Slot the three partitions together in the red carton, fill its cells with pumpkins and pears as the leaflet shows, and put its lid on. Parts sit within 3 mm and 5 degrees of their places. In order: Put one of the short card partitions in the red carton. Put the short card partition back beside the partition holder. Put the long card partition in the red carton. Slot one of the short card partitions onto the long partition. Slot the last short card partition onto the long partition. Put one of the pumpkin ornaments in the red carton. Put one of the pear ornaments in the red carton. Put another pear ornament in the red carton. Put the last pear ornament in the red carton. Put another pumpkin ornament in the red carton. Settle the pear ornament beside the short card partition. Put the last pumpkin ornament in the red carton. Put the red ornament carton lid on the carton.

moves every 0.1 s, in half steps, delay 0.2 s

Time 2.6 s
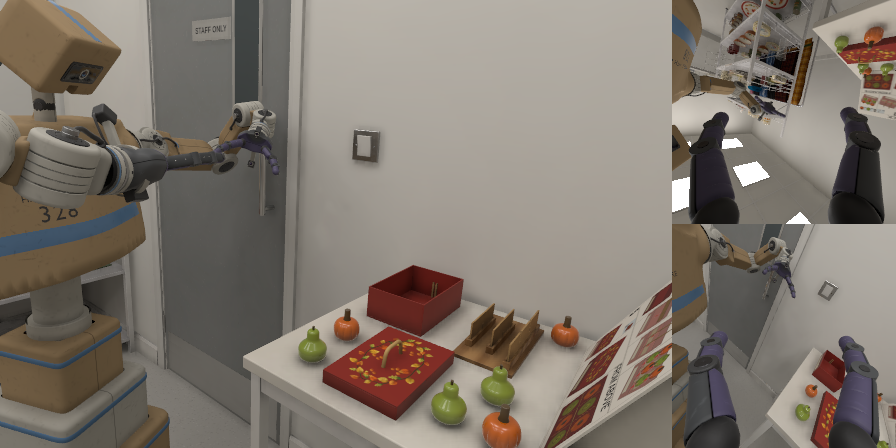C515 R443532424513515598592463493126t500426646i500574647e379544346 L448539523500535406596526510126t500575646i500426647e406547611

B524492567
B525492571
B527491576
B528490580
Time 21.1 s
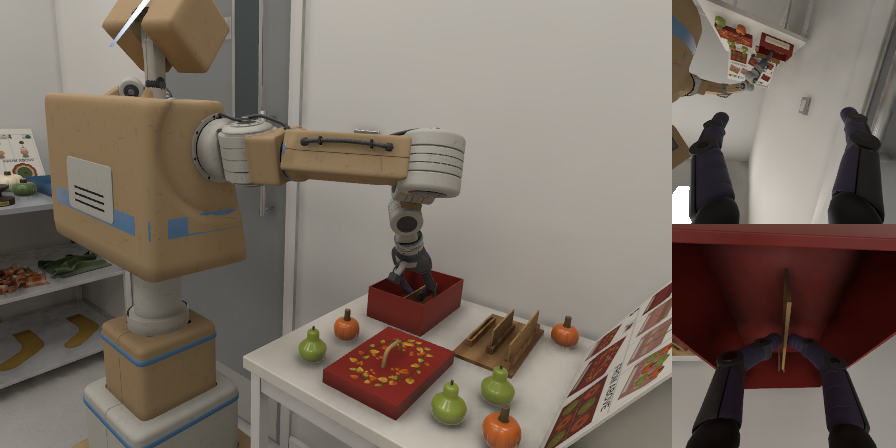C515 R552606488525589539422495562004t500490646i500510647e535523410 L412526581584535458534526590126t500575646i500426647e311529579

R499498497t500504497i500492495
Rt500509495i500485492
Rt500512493i500481489
Ri500482491
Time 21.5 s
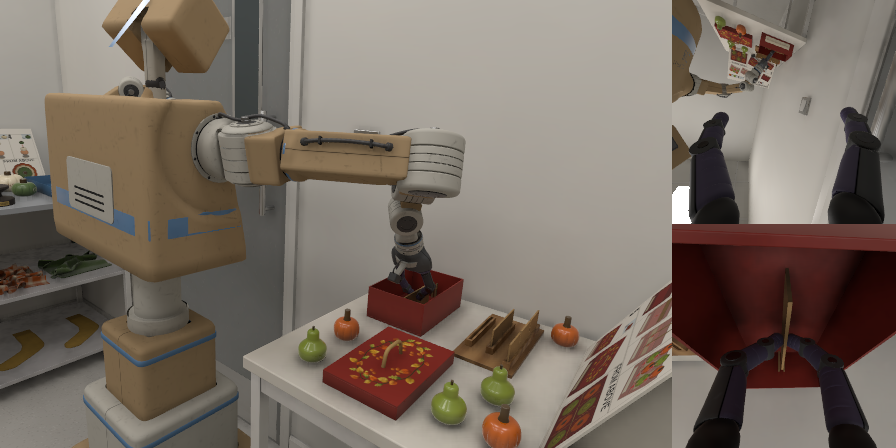C515 R552606488525589539422495562000t500492646i500507646e535523410 L412526581584535458534526590126t500575646i500426647e311529579

Rt500512494i500482491
R498486499
R498466499
R498442499
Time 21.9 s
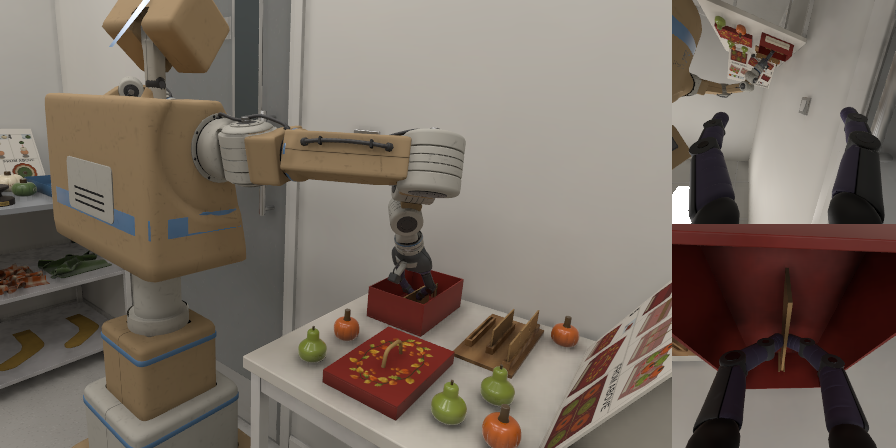C515 R552606488525589539422495562000t500493645i500507646e535523410 L412526581584535458534526590126t500575646i500426647e311529579

R498420499
R507410492
R521416480
R541434461
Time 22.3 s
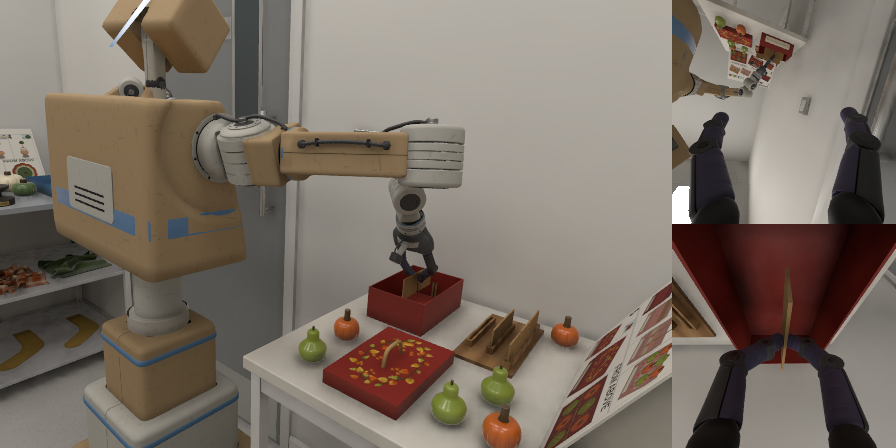C515 R552593488525588539421495562000t500493645i500507646e534520409 L412526580584535458534526590126t500575646i500426647e311529579

R562464439
R578486423498500499500
R583496418
R580504424
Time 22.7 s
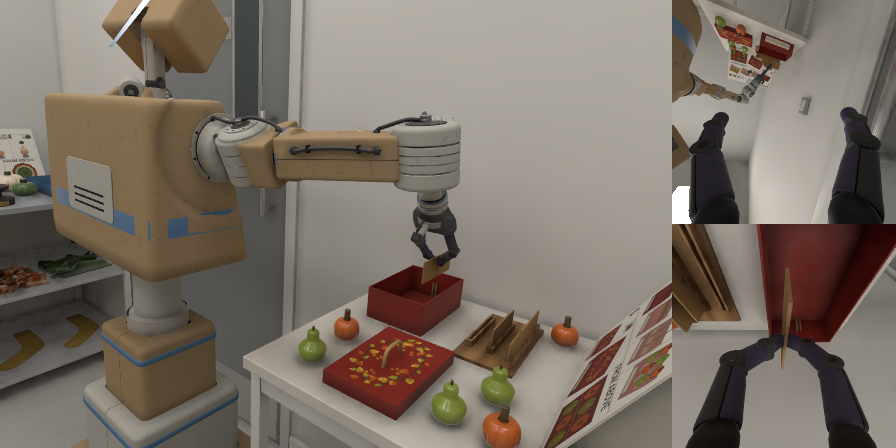C515 R565582477525589539421495562000t500493645i500507646e530520399 L412526580584535458534526590126t500575646i500426647e311529579

R572516430
R554532446
R533552466
R513558485
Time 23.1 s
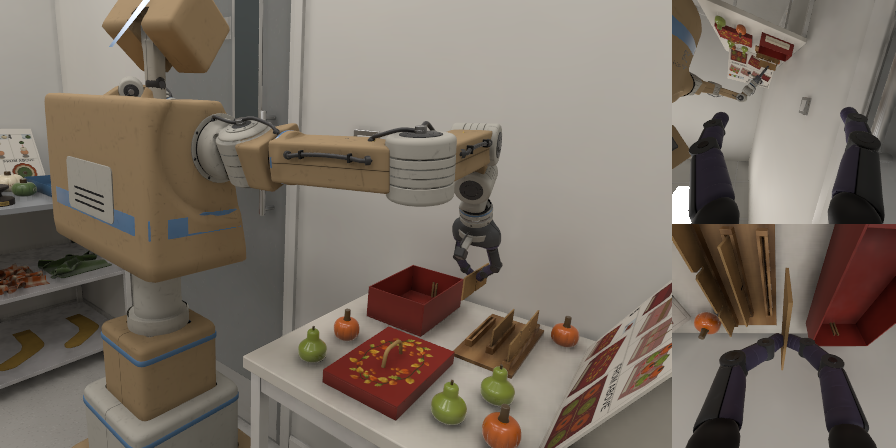C515 R579585464525589539421495562000t500493645i500507646e528522396 L412526580584535458534526590126t500575646i500426647e311529579

R503554495
R497536498
R496514500
hold
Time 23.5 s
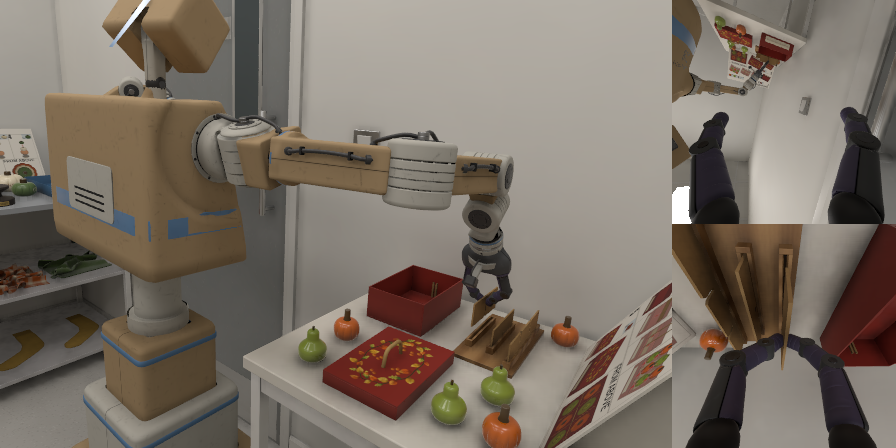C515 R582597461525589538421496562000t500493645i500507646e528524395 L412526580584535458534526590126t500575646i500426647e311529579

R498498499
hold
R500502500502498501500
R500510500506496506500
R500514500506496506500
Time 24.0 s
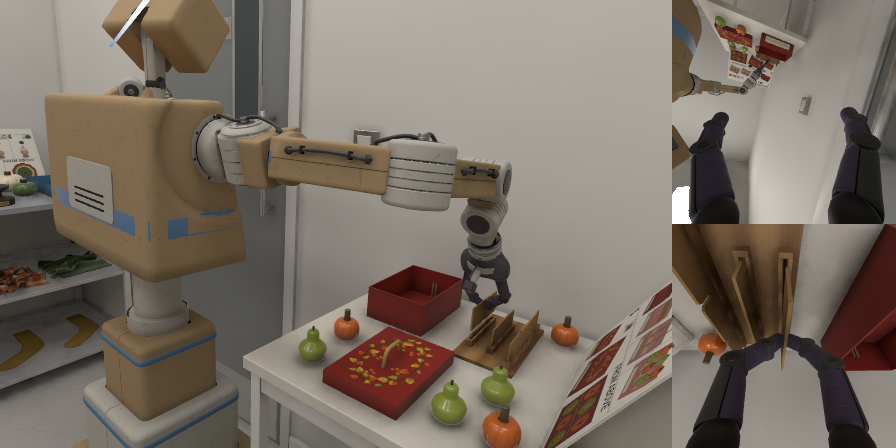C515 R582598461526589538421496562000t500493645i500507646e528524395 L412526580584535458534526590126t500575646i500426647e311529579

R500510500
R500508500
R498508499
R497510498
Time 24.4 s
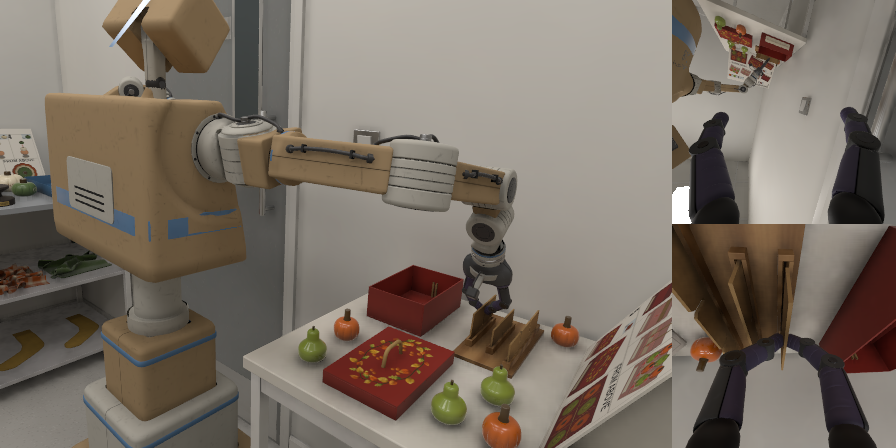C515 R583601461522588541420492560000t500493645i500507646e528525396 L412526580584535458534526590126t500575646i500426647e311529579

R497510498
R498508499
hold
hold
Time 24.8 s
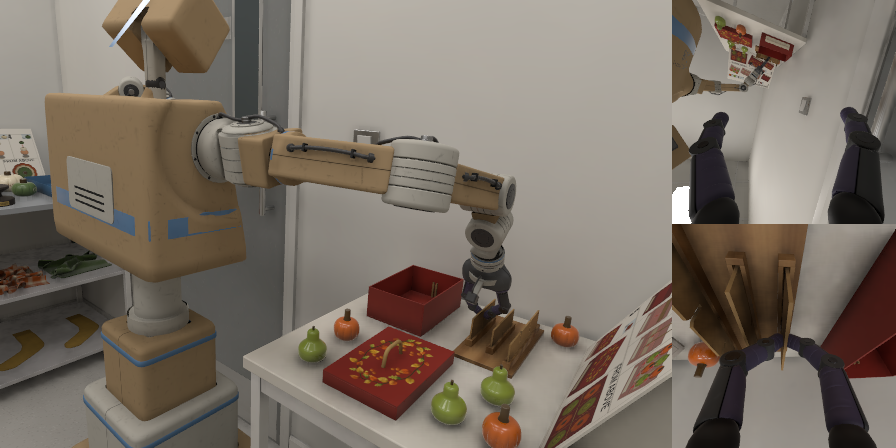C515 R583604461522588541420492560000t500493645i500507646e528525396 L412526580584535458534526590126t500575646i500426647e311529579

hold
R497504498
R496508500502500501500t500509496i500486494
R496506500t500503499i500495498
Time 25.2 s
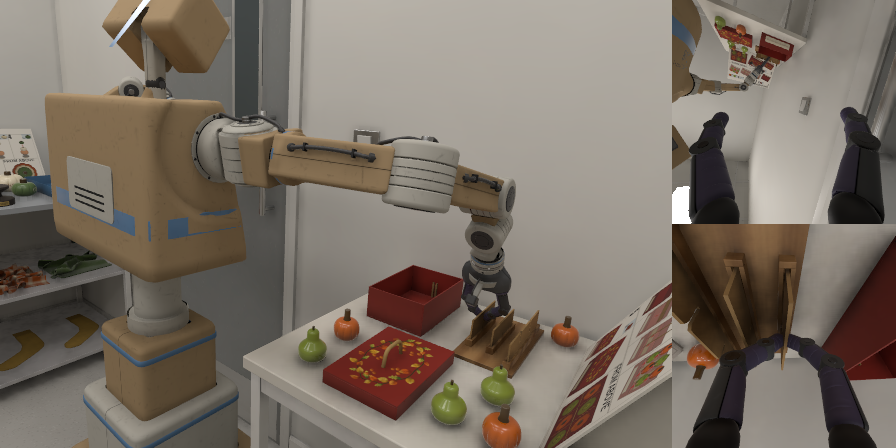C515 R582605461522588541420492560000t500493645i500507646e528525396 L412526580584535458534526590126t500575646i500426647e311529579

Rt500499500i500501500
Rt500497500i500503500
Rt500495500i500505500
Rt500492500i500508500
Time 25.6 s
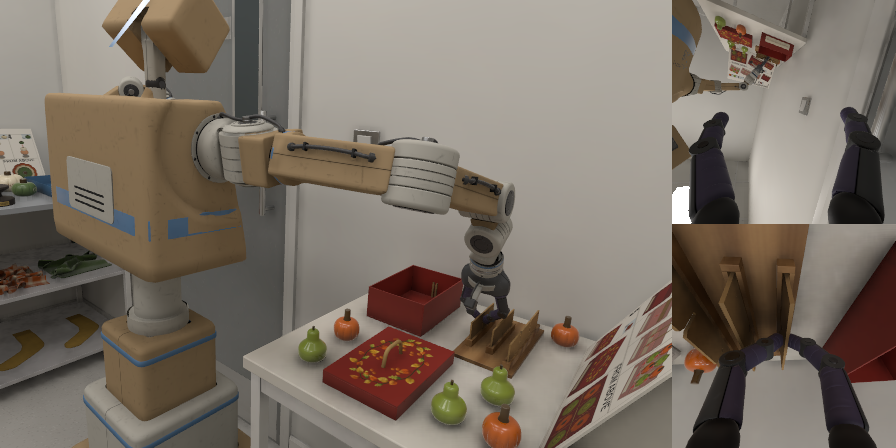C515 R582606461522588542420491560002t500491646i500509647e528525396 L412526580584535458534526590126t500575646i500426647e311529579

Ri500506500
Rt500497500
hold
hold
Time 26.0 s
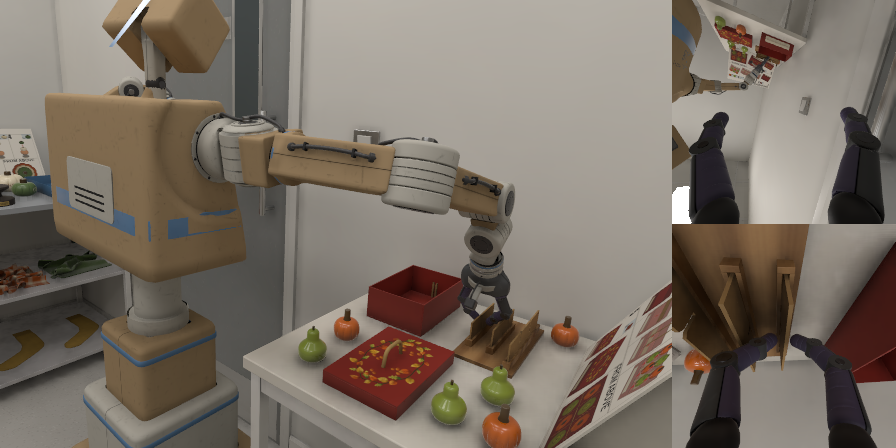C515 R582606461522588542420491560016t500484646i500516646e528525396 L412526580584535458534526590126t500575646i500426647e311529579

hold
hold
hold
hold
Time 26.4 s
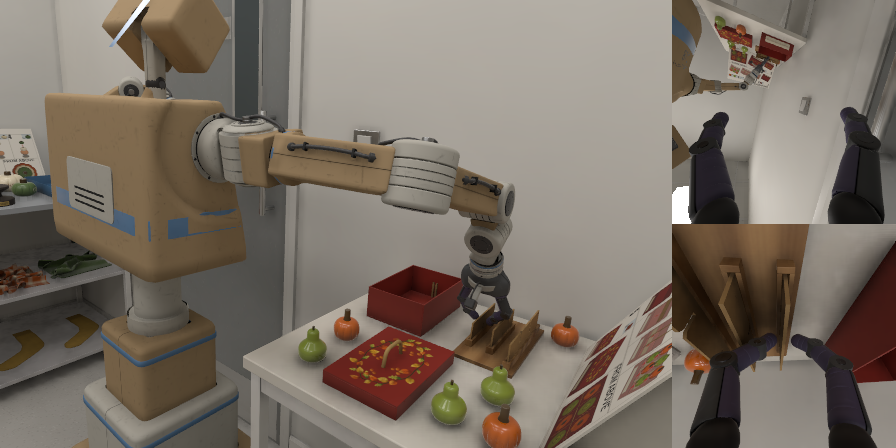C515 R582606461522588542420491560016t500484646i500516646e528525396 L412526580584535458534526590126t500575646i500426647e311529579

hold
R498480499
R498462499
R500440500
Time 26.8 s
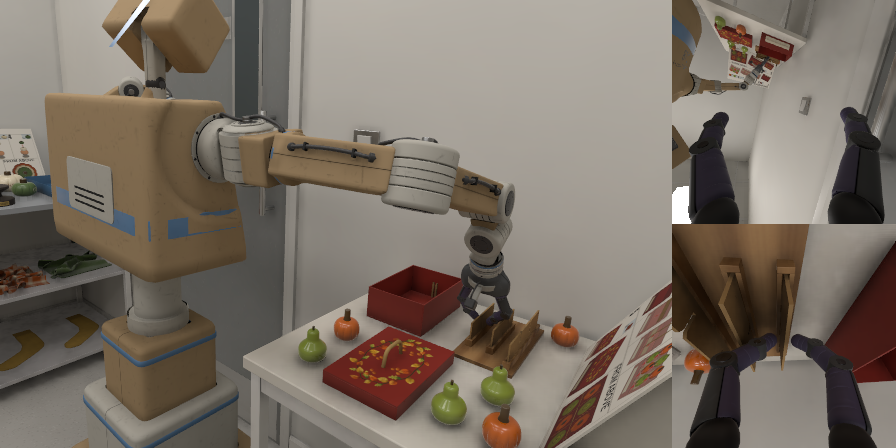C515 R582606461522588542420491560016t500484646i500516646e528525396 L412526580584535458534526590126t500575646i500426647e311529579

R505432496498500499500
R526444478493500501500
R548462460486502501500t500498500i500502500
R559482453482502504500
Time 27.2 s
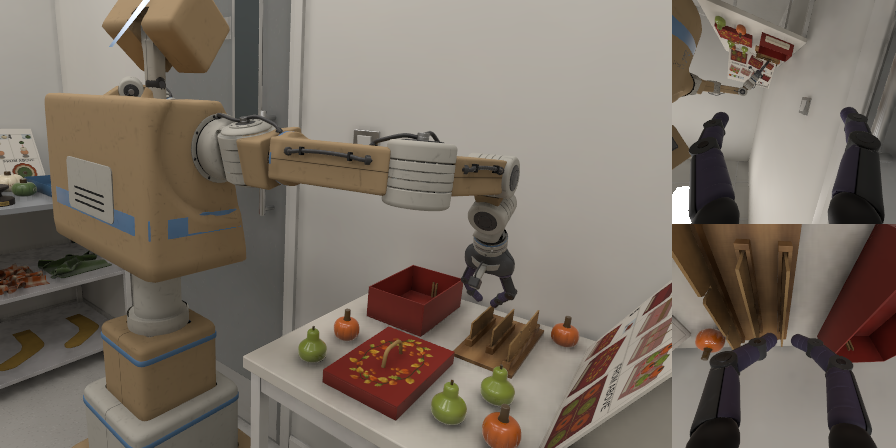C515 R585593459522589540420493560016t500484646i500516646e528523396 L412526580584535458534526590126t500575646i500426647e311529579

R561496454480502503500
R549500461484502500500
R535500471489502499500
R515498486494500499500
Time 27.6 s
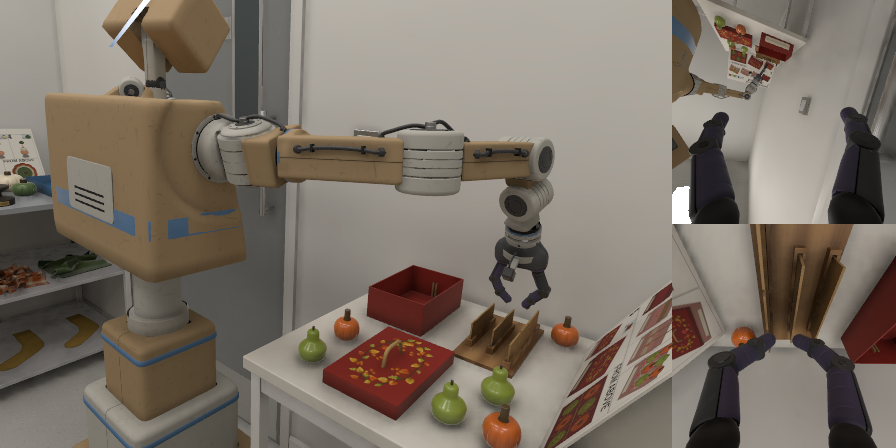C515 R597591450521593529421498561019t500482646i500518647e533520407 L412526581584535459534526590126t500575646i500426647e311529579

R503498495
hold
hold
R498516499
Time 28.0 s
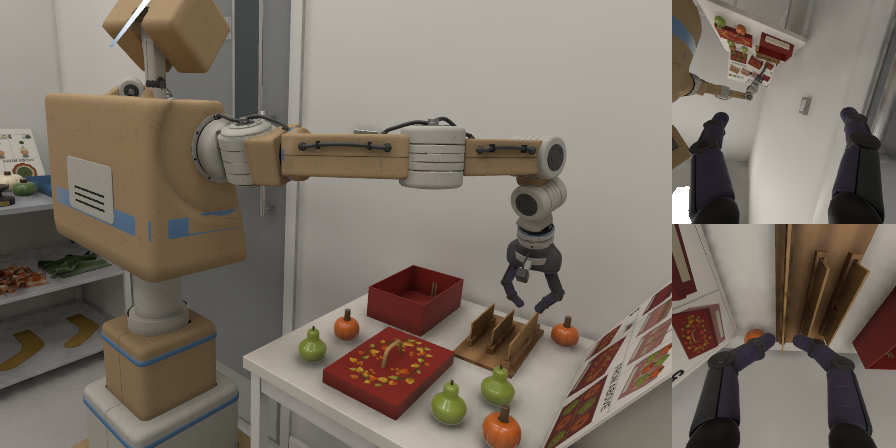C515 R599592448521594527421500561020t500482646i500518647e534520409 L412526580584535458534526590126t500575646i500426647e311529579

R499534497500502500500
R498542496
R497544498t500504500i500495500
R497540498
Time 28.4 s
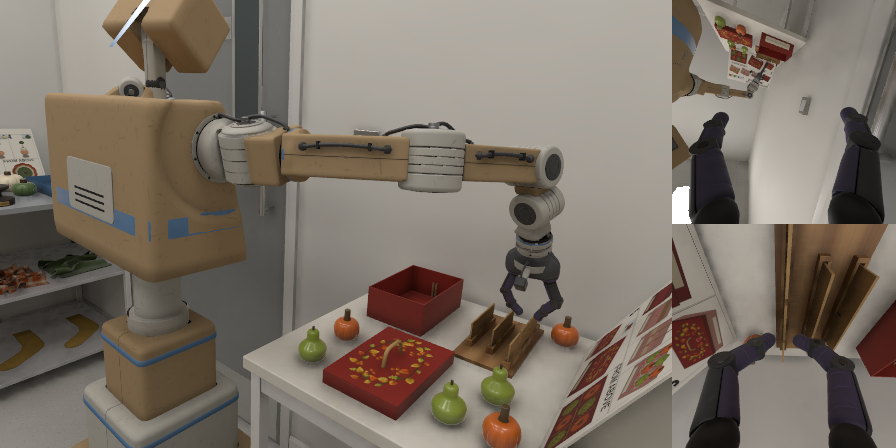C515 R599598448521594527422500562020t500482646i500518647e535522410 L412526580584535458534526590126t500575646i500426647e311529579

R498532499t500504500i500495500
R498518499t500504500i500495500
Rt500504500i500495500
Rt500504500i500495500
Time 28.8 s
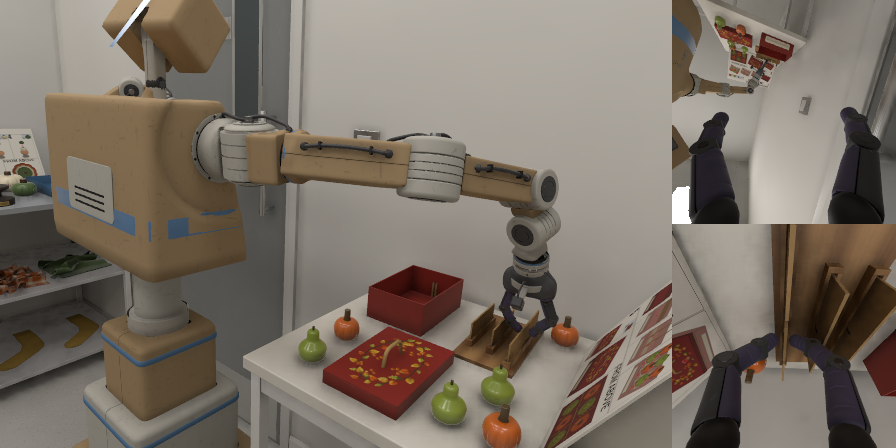C515 R599605448521594527422500562010t500486646i500513647e535524410 L412526580584535458534526590126t500575646i500426647e311529579

Rt500504500i500495500
Rt500504500i500495500
Rt500500499i500498499
R498494499t500504498i500492496
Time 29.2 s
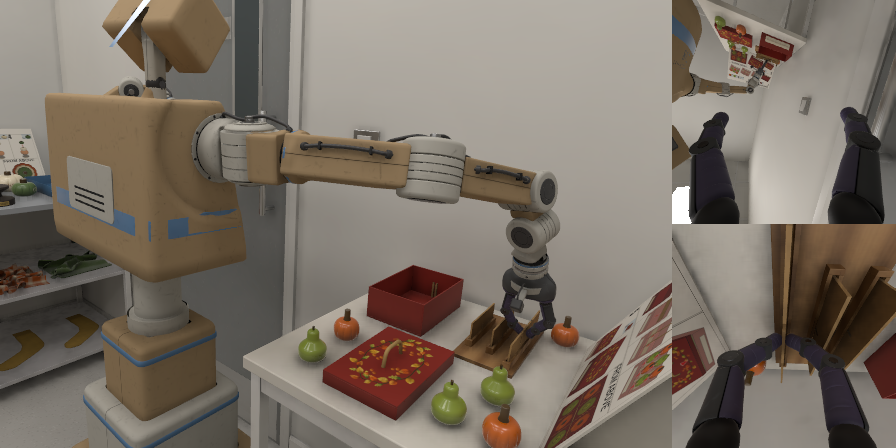C515 R599605448521594527422500562001t500491646i500508647e535525410 L412526580584535458534526590126t500575646i500426647e311529579

R498480499t500509495i500485492
R497460501t500513494i500482490
R496436500e498472499
R496422500i500483491
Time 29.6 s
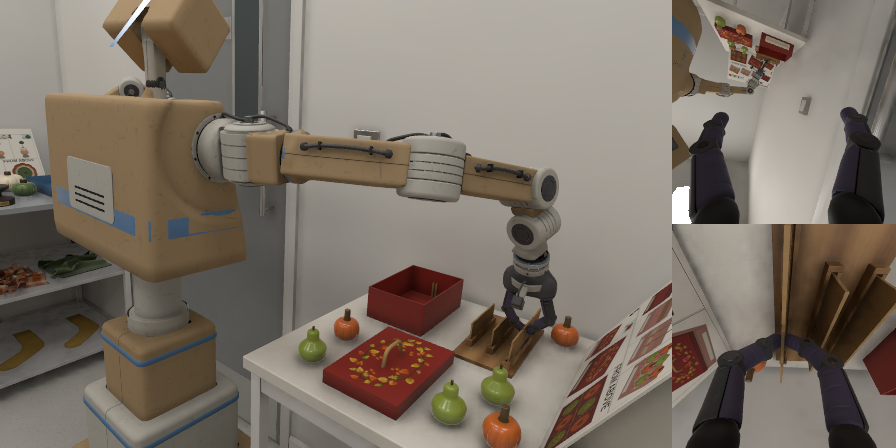C515 R599601448522594527422500562000t500492645i500506646e535523409 L412526580584535458534526590126t500575646i500426647e311529579

R489416507t500511495
R476426518499496502500
R452446540499492502500
R432472558501490503500
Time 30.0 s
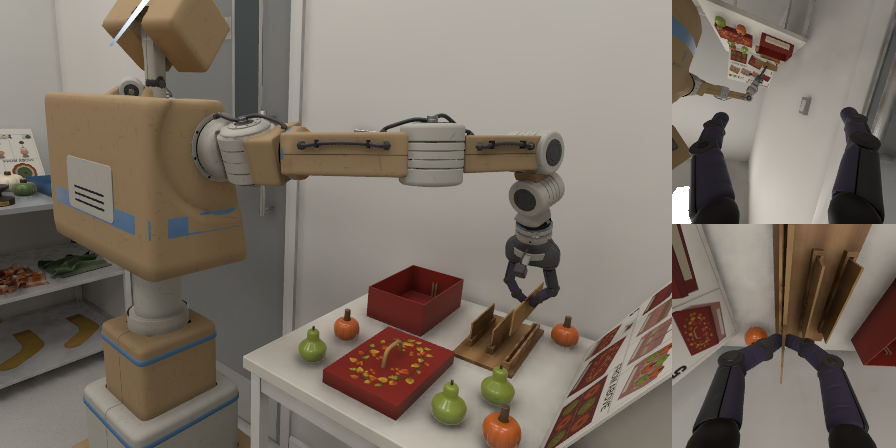C515 R597586450521594527421500561000t500492645i500506646e534517408 L412526580584535458534526590126t500575646i500426647e311529579

R420488567501488503500
R420496567501486503500
R418500571501486503500
R418502568502486504500
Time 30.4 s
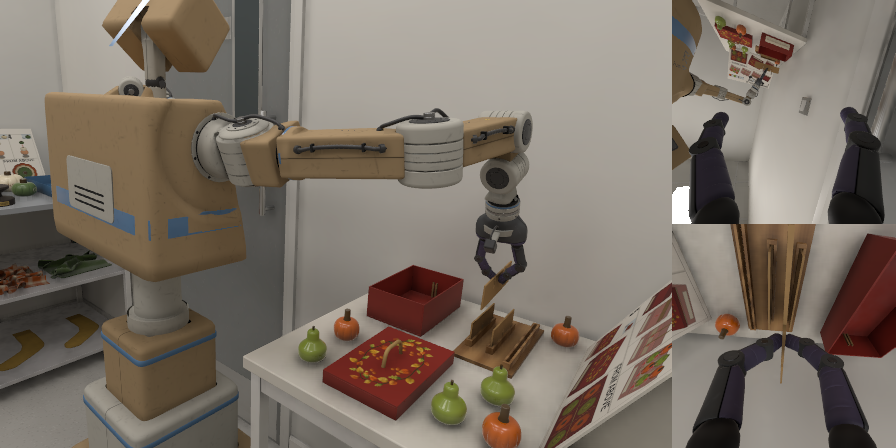C515 R584582461519594528417500556000t500492645i500506646e533517405 L412526580584535458534526590126t500575646i500426647e311529579

R417500570502486504500e505488516
R418498568502488504500e508486523
R423498567502488504500
R429500561502488504500
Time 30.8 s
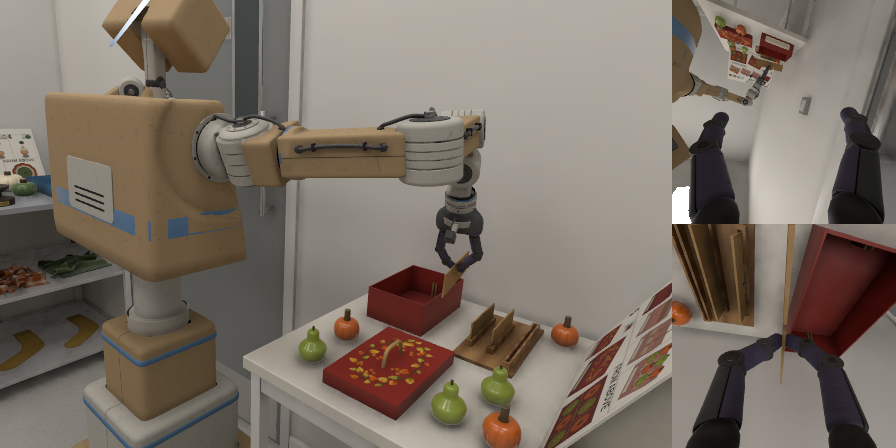C515 R565583477515594531412499547000t500492645i500506646e533516408 L412526580584535458534526590126t500575646i500426647e311529579

R444500546501490503500
R462498531501492503500
R478498515
hold
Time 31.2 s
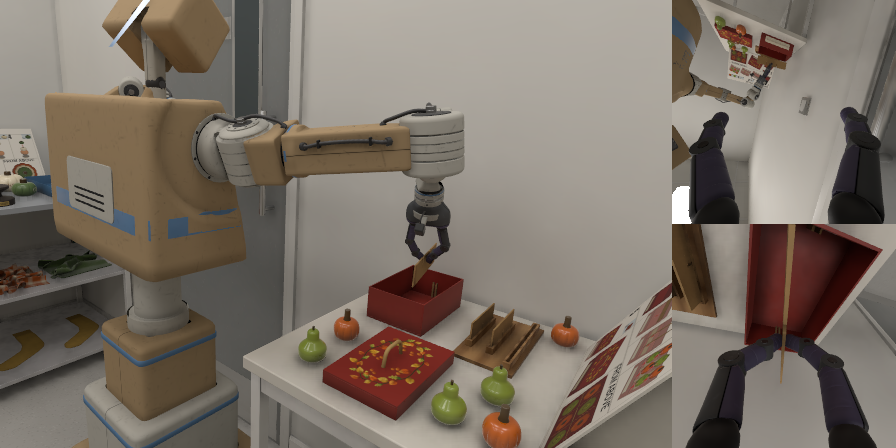C515 R553583488511594532409497541000t500492645i500506646e535515413 L412526581584535458534526590126t500575646i500426647e311529579

hold
hold
hold
R498512499501500498500
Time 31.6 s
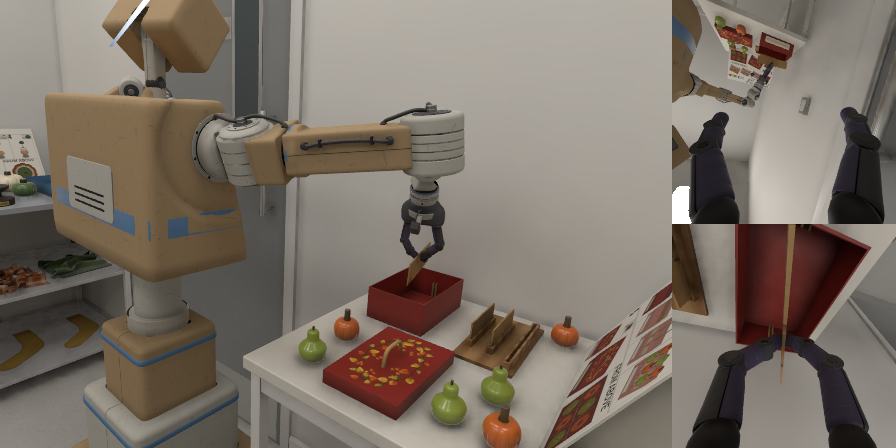C515 R552583488511594532408496540000t500492645i500506646e535515414 L412526580584535458534526590126t500575646i500426647e311529579

R498526499500502496500
R498534499500502496500
R499532497499502497500
R499526497501512498500
R498516499502526501500
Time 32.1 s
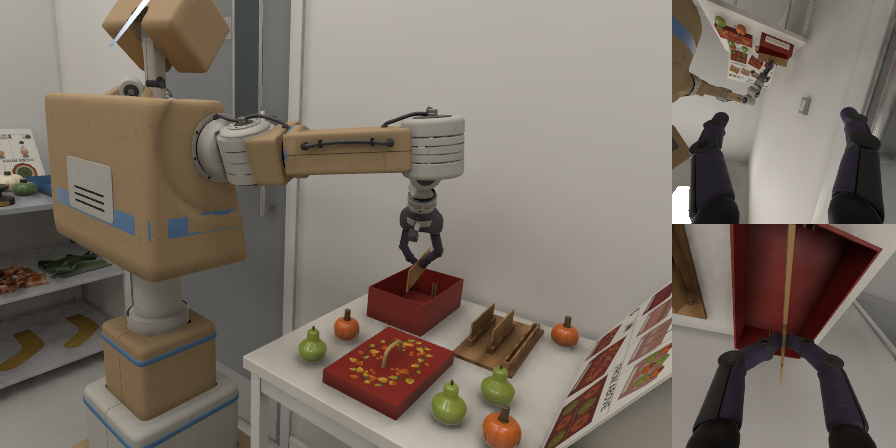C515 R552588488513594532409498541000t500492645i500506646e536517414 L412526581584535458534526590126t500575646i500426647e311529579

R497512498502534501500
R498512499500532500500
R498516499501518498500
R498522499500506500500
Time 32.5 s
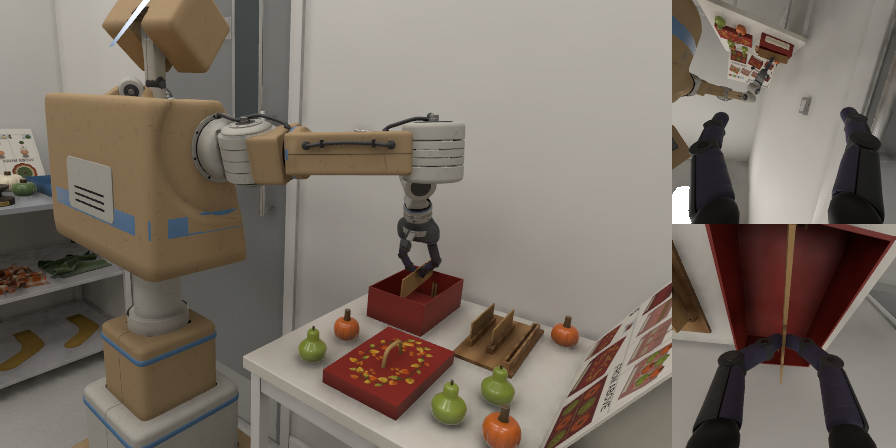C515 R552593488517594530416498555000t500492645i500506646e536518415 L412526580584535458534526590126t500575646i500426647e311529579

R499526497500502500500
R499524497
R498512499
hold
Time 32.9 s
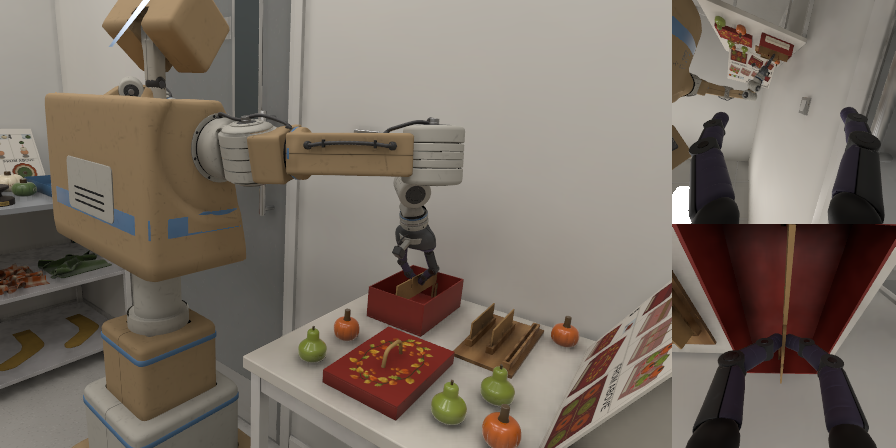C515 R552598488520594528421498562000t500492645i500506646e537520417 L412526581584535458534526590126t500575646i500426647e311529579

hold
R498508496e501496507
R498518496498498499500
R498522499
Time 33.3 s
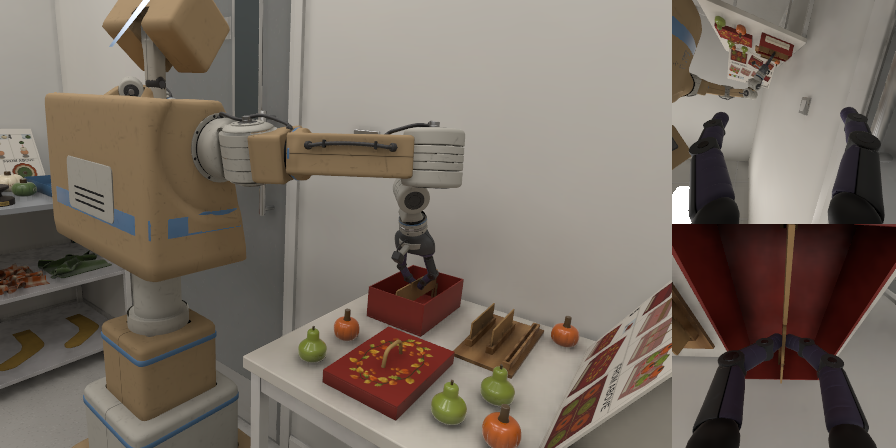C515 R552600488520594528421498562000t500492645i500506646e537521417 L412526581584535458534526590126t500575646i500426647e311529579

R498522499500500500500
R499520497
R499514497t500509496i500487494
R499506497t500503499i500496498
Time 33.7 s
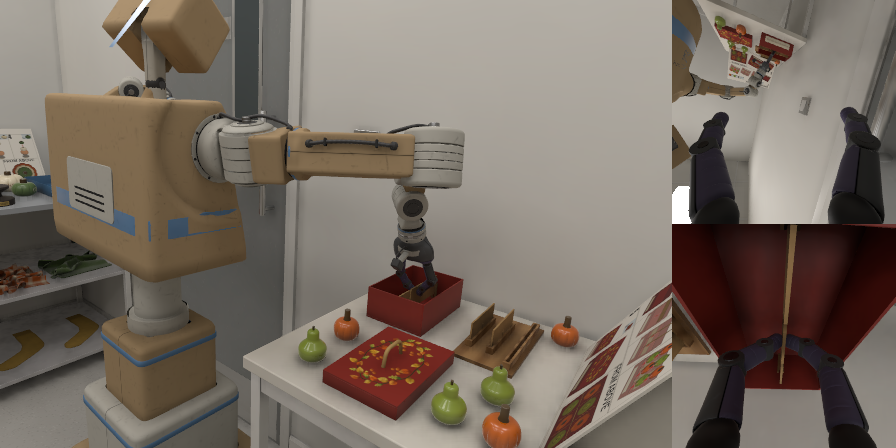C515 R552605488520594528421499561000t500492645i500506646e537522418 L412526581584535458534526590126t500575646i500426647e311529579

Rt500499500i500501500
Rt500497500i500503500
Rt500495500i500504500
hold
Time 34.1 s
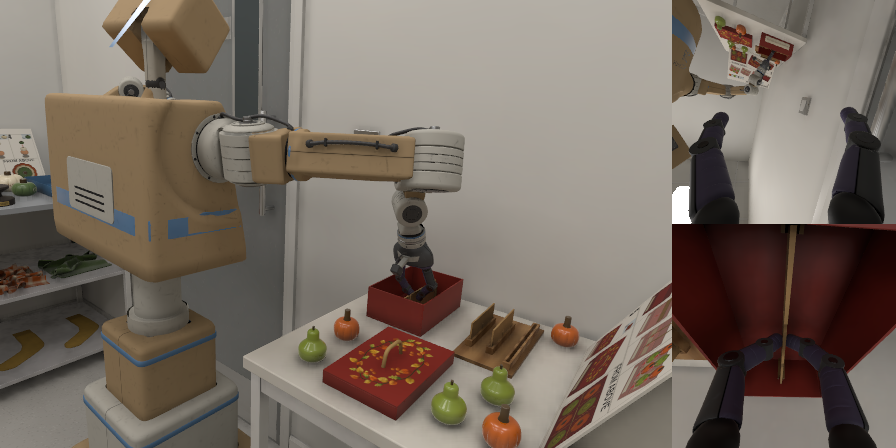C515 R552607488520594528421499561000t500491645i500508646e537522418 L412526581584535458534526590126t500575646i500426647e311529579

Ri500504500
Rt500499500i500503500
R498498499t500499500i500503500
Rt500499501
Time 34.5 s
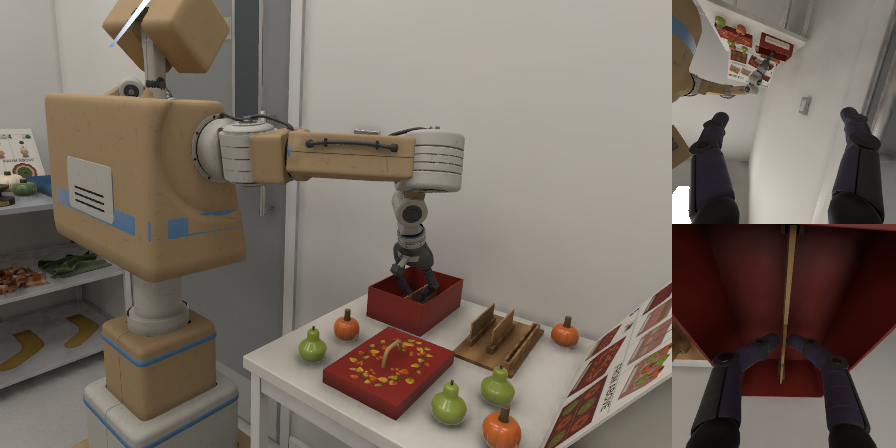C515 R552607488520594528421499561009t500487645i500512646e537522418 L412526581584535458534526590126t500575646i500426647e311529579

Rt500499501
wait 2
R499480497
R499460497
R499440497
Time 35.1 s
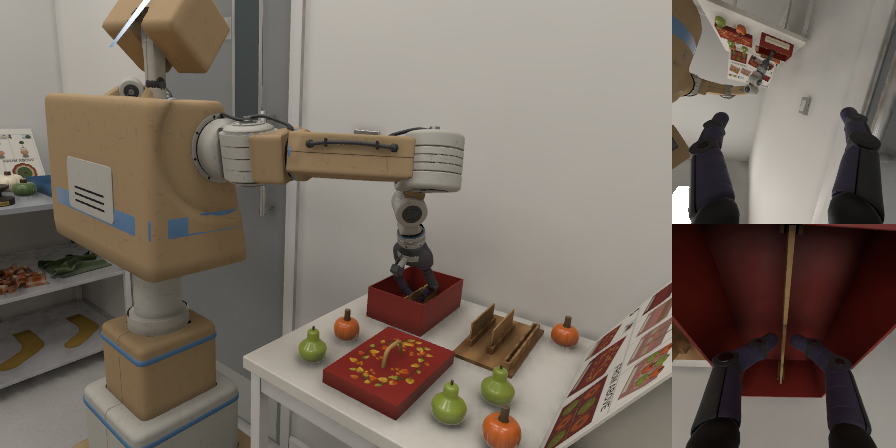C515 R552606488520594528421499561013t500485646i500514646e537522418 L412526581584535458534526590126t500575646i500426647e311529579

R502426497
R514426483
R530440467t500496500i500504501
R549466445
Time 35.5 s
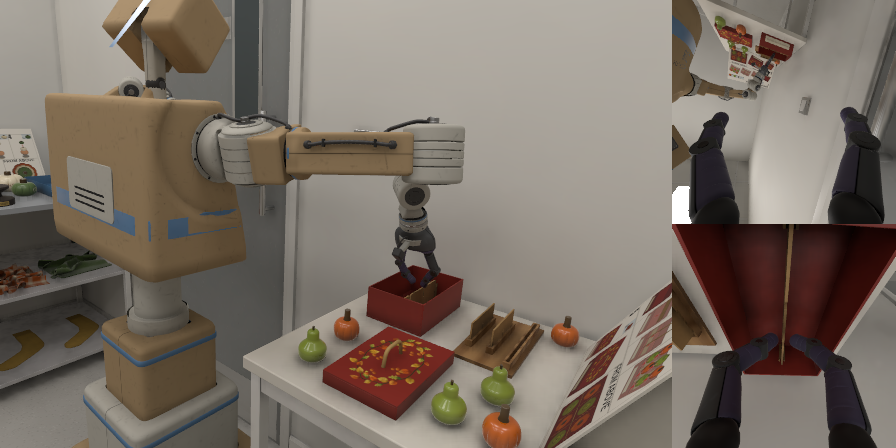C515 R552595488521594528421499561013t500485646i500514646e536519416 L412526581584535458534526590126t500575646i500426647e311529579

R565492431i500503500
R570504425
R570508425
R570508425
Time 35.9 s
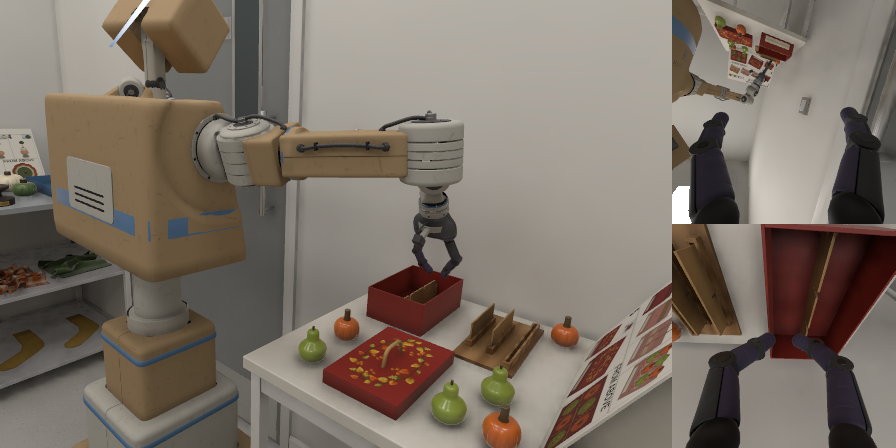C515 R564588476520594528421499561020t500481646i500518647e533519405 L412526580584535458534526590126t500575646i500426647e311529579

R567508427499502497500
R563508430
R557506436
R545504450
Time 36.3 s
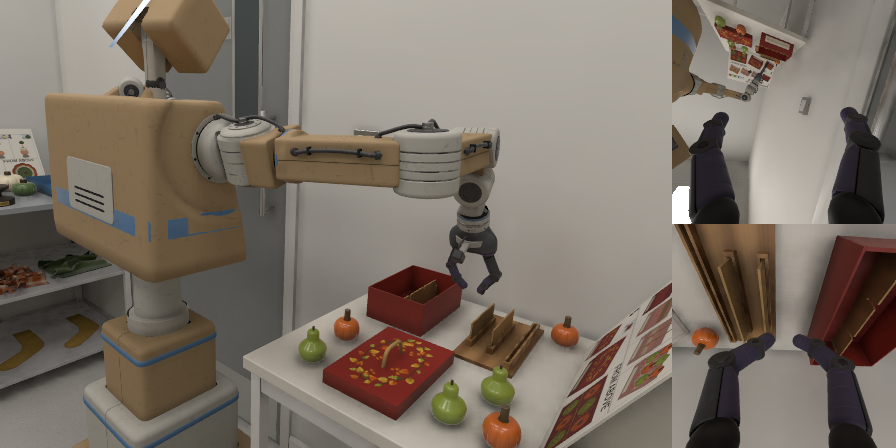C515 R579590461520594528421499562020t500481646i500518646e531521400 L412526580584535458534526590126t500575646i500426647e311529579

R530502467
R514500483
hold
hold
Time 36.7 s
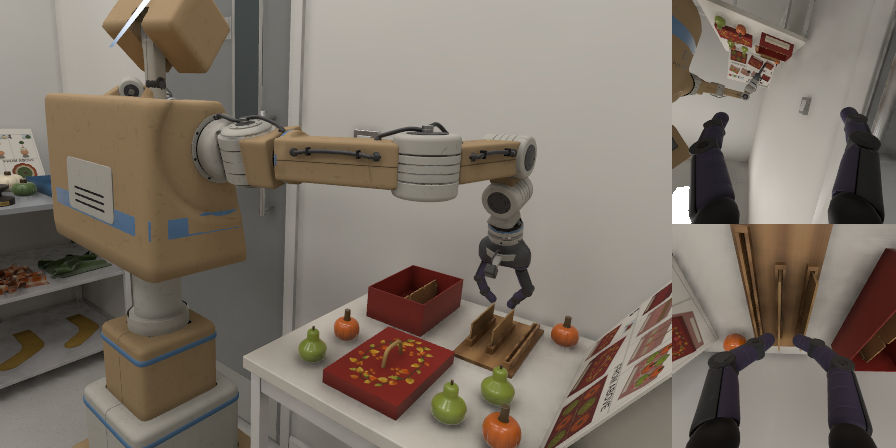C515 R588592452520594528421499562020t500481646i500518646e531522401 L412526580584535458534526590126t500575646i500426647e311529579

R497496501498500499500
hold
hold
R498514499
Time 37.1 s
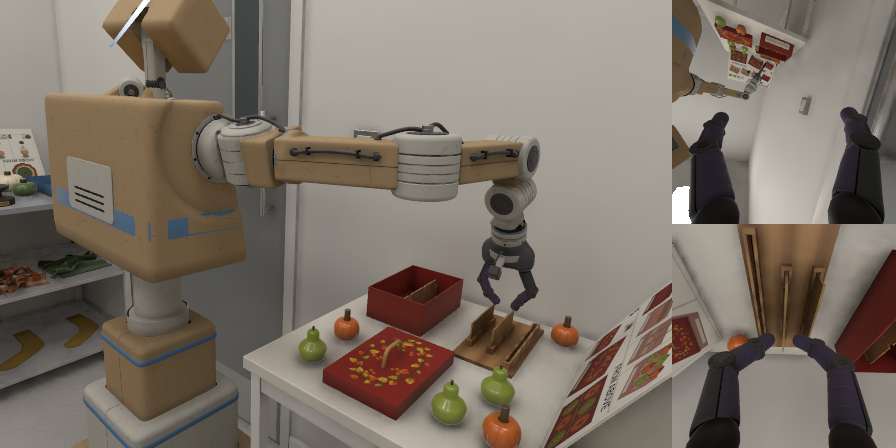C515 R588592451521594527421500562020t500481646i500518646e531522401 L412526580584535458534526590126t500575646i500426647e311529579

R497532501
R497544501
R498544499t500506500i500495500e501502503
R498540499
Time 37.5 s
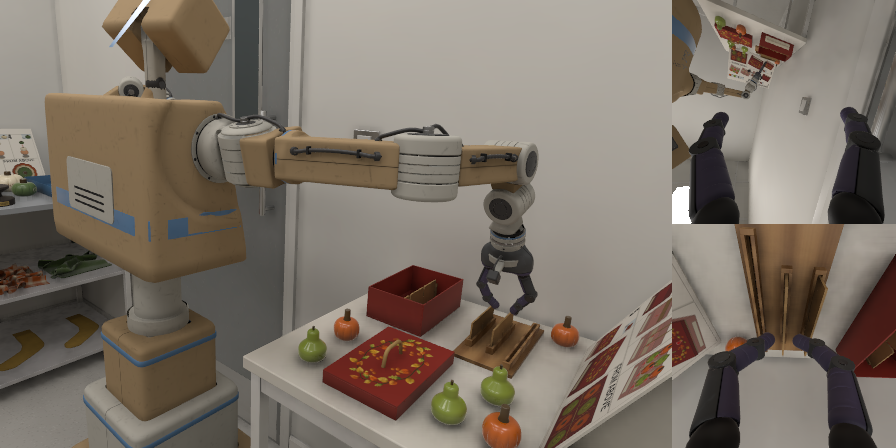C515 R588597452521594527421500562020t500481646i500518646e531523401 L412526580584535458534526590126t500575646i500426647e311529579

R498530499t500506500
R498518499t500506500i500495500
Rt500506500i500495500
Rt500506500i500495500
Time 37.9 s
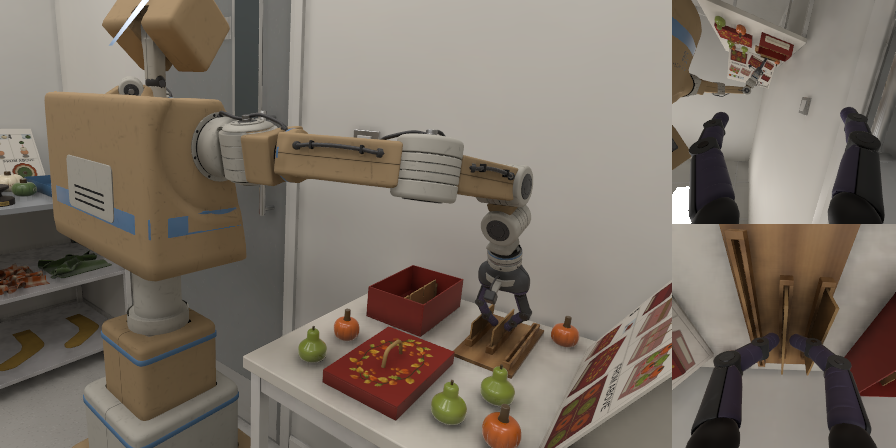C515 R588604452521594527421500562010t500487646i500514646e531523402 L412526580584535458534526590126t500575646i500426647e311529579

Rt500505500i500495500
Rt500502499i500498499
Rt500506497i500491496
R498494499t500510494i500484492
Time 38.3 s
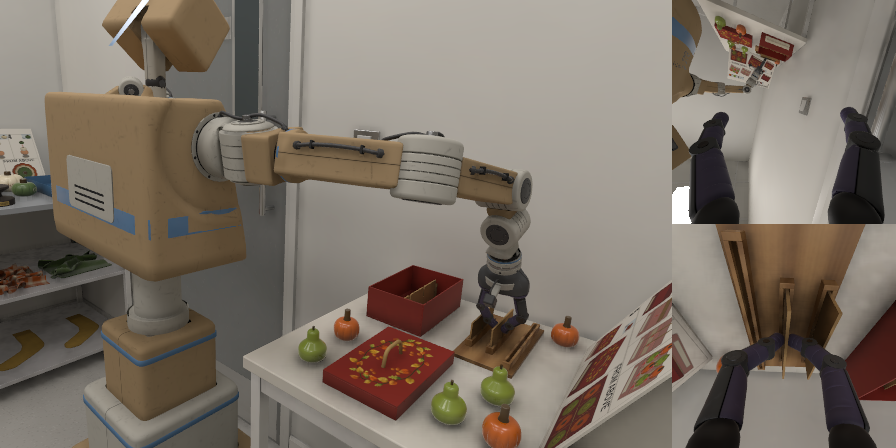C515 R588605452521594527421500562000t500493647i500510647e531524402 L412526580584535458534526590126t500575646i500426647e311529579

R498476499t500513493i500481490
R498454499
R497432501i500481491
R495416502500498500500
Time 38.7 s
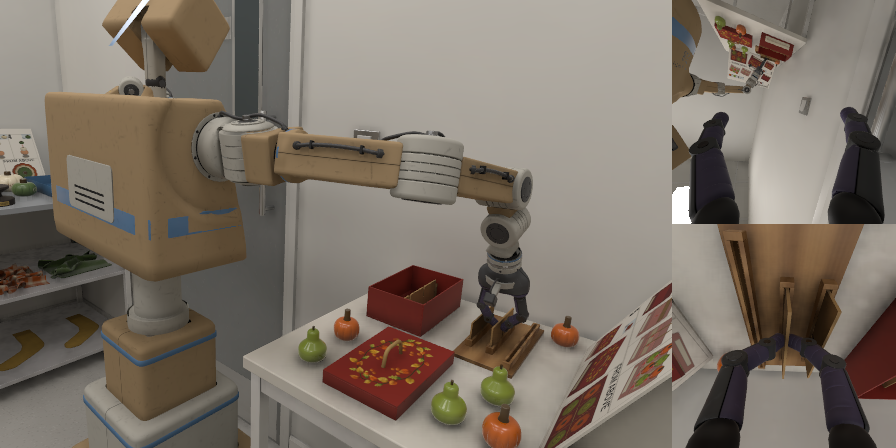C515 R589604452521594527421500562000t500494646i500509646e531523402 L412526580584535458534526590126t500575646i500426647e311529579

R482414511500486500500
R467426522499470502500
R449456538499450502500
R434482548499434502500
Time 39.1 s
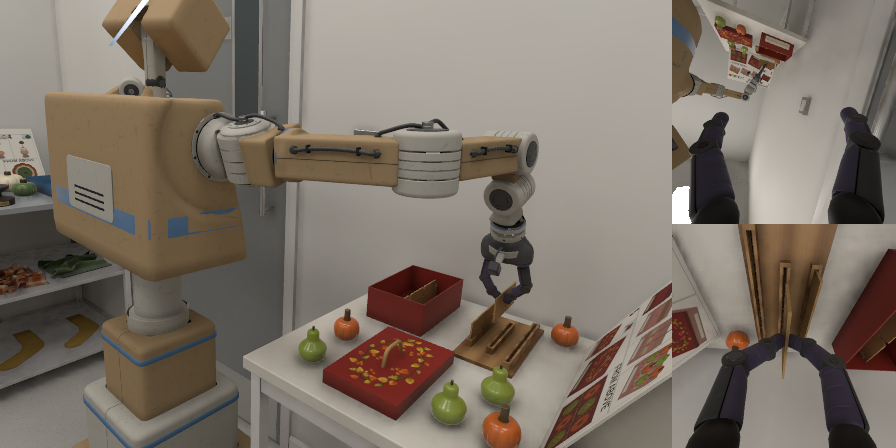C515 R586586453520594529417500556000t500494646i500508646e531519401 L412526580584535458534526590126t500575646i500426647e311529579

R427498555499426502500
R427502555500424504500e512484532
R427502555500424504500e513474537
R428500554500426504500e513470542
